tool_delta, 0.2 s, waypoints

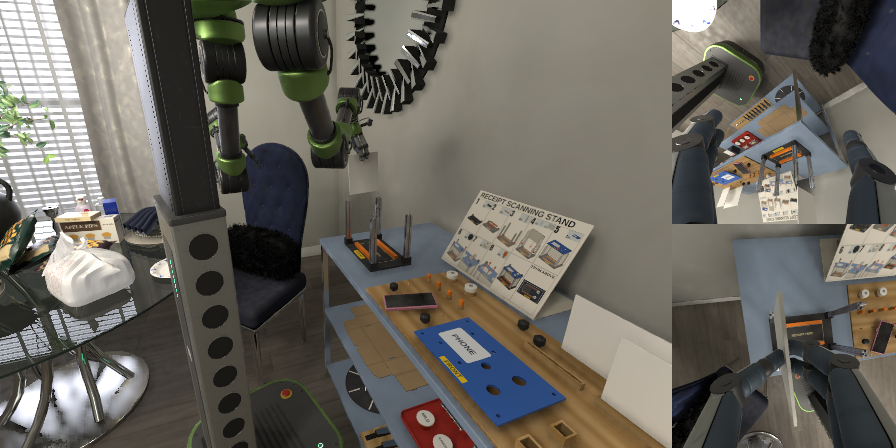R 104 201 1342, 34 94 -4, 28 -14 -95, 0, tips 0 -6 144, 12 9 146, -12 9 146. L -392 259 1439, 30 94 -15, 45 0 89, 126, tips 0 75 145, 12 -74 147, -12 -74 147. Base. Camera 582, -1 34 94, 100 2 0

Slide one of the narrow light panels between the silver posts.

R498498507501500501501t500520489i500480490m500480490 L499500500501500501500 B500500500
